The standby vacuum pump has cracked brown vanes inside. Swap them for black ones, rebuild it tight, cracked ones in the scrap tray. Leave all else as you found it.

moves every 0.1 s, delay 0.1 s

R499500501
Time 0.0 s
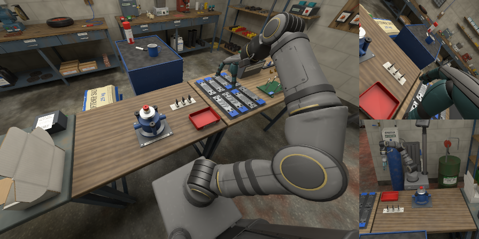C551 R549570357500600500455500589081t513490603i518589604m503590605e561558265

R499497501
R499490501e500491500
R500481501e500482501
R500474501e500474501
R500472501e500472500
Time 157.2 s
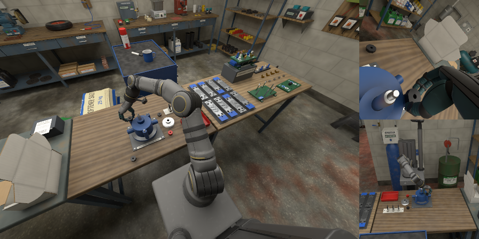C551 R430632357500600501426501433024t515519605i520556605m506555605e507576326

R503501500i500502500m500503500
R503501500499495499500t499498500i500502500m500503500
R502500500499522499500t499495500i500505500m500506500
R501499500499544499500t499496500i500505500
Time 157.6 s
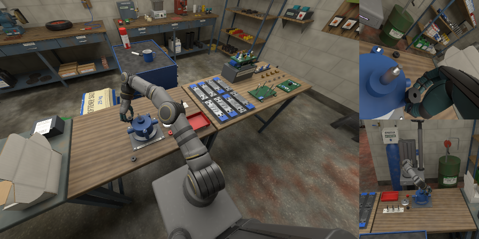C551 R431632357499600501458500409029t513518605i520559605m506559605e495588328

R501499500500559500500m500504500
R502499499500568500500t500499500m500502500
R502500500499573500500
R503501500499575501500
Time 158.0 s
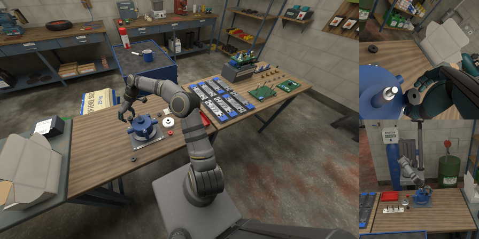C551 R430632357501600501417501445038t512514605i520564605m506564605e509573324

R503502501500575501500
R503501501501573500500
R502499502501568501500
R500497501501562502500
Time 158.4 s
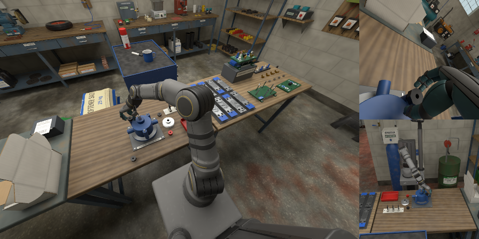C551 R431633357503600499403503525038t512514605i520564605m506564605e512557308

R500496501501558502500
R499496501501557502500
R499496502502558501500
R499496502503563500500
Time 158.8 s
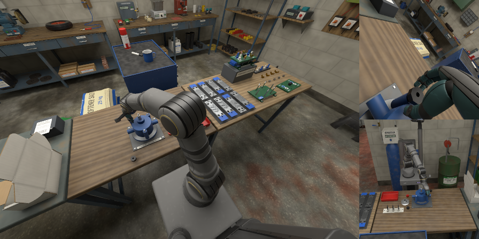C551 R431633357501600497441503580038t512514605i520564605m506564605e503552293

R500497503503568499500
R500497502502572498500
R500498501502574498500t500503500i500498500m500498500
R500498500501574498500t500506500i500495500m500495500
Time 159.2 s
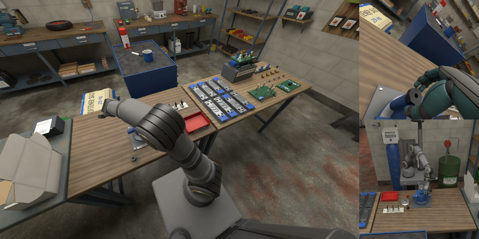C551 R431633358499600498499502600038t512514605i520564605m506564605e490557288

R500499499501572498500t500506500
R500500498501553499500t500505500i500495500m500495500
R500501498500530499500t501500500i500495500m500495500
Rt501500500i500495500m500495500
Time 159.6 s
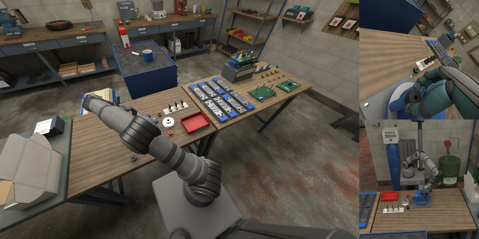C551 R431632358499600500577501563029t512518605i520559605m506559605e475572293

Ri500495500m499500500
Rt500507499i499499500m500498499
Rt501514497i499496499m500495498
R501500500500489500500i499496498
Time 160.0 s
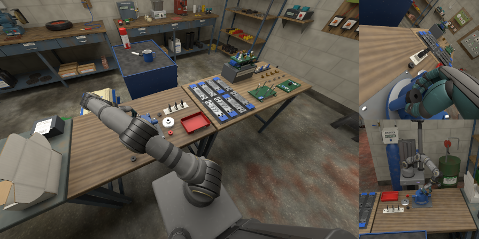C551 R431632357500600500584500555026t513518605i520556606m505558605e473576294

R501500501500468500500i499494498
R501499501500447500500t501512497i499493498m500493498
R501499501500434500500
R501499501500428500500
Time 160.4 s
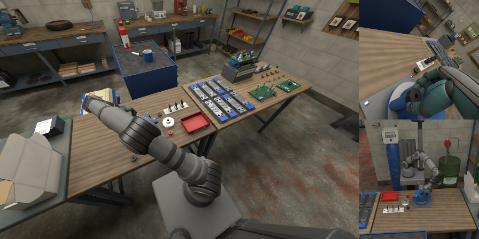C551 R431632358500600500566500576024t512520604i520557605m506557605e478568291

R500500500500426501500t501515496
R500500500500428501500t501517496i499493499
R500500499500432501500t501518495i499493498m499493498
R500500500500437501500i499492498
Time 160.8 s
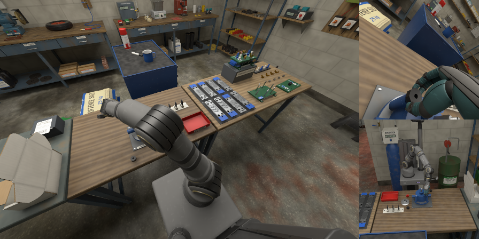C551 R431632358500600499490501600023t513520604i520556605m506556605e493555288

R500500500501441501500
R500500501501443501500m500492497
R500500501501443501500
R500500501500438501500
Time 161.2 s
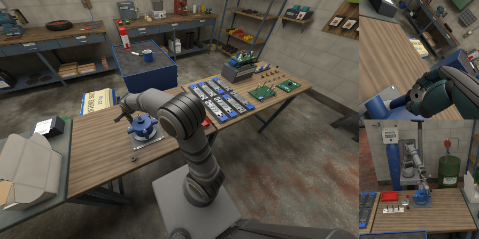C551 R431633357501600499429501570023t513521604i520557605m505557605e505552294

R500499501499432501500
R499499501498428502500
R499498501498426502500
R500498501498426502500
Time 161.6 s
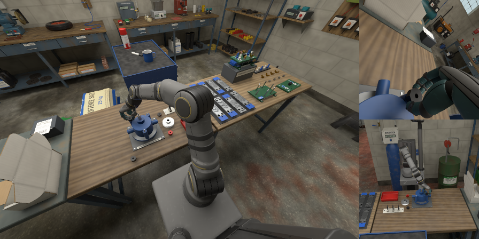C551 R431632357503600501400503506023t513521604i520556605m505556605e512558311

R500499501498427501500t500512498i499495499m500496499
R501499501498434501500t499503500i500499500m500499500
R501499501498440500500t499500500i500501500m500502500
R502500500498453500500t499499500i500502500m500503500
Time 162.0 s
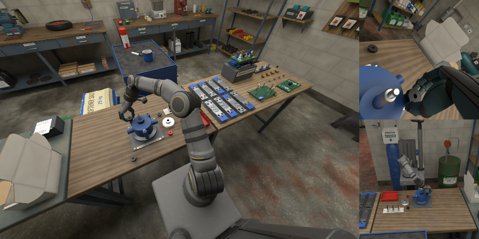C551 R430632357500600502427501431024t514520605i520556606m505555605e506576326

Rt499498500i500502500m500503500
R503501499499497499500t499498499i500502499m500503500
R502500500499524499500t499495499i500506499m500506500
R501500500500545500500m500506500
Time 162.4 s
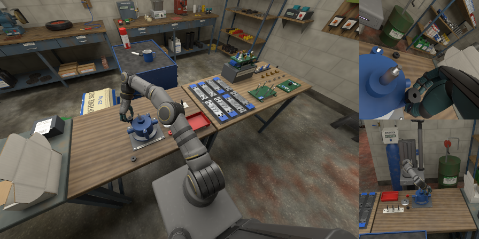C551 R431632357500600500459500409029t513517605i520559606m505558605e495588327

R502499500500559500500t500497500i500504500
R502500500499566500500
R502500500499570500500
R502500500499571501500
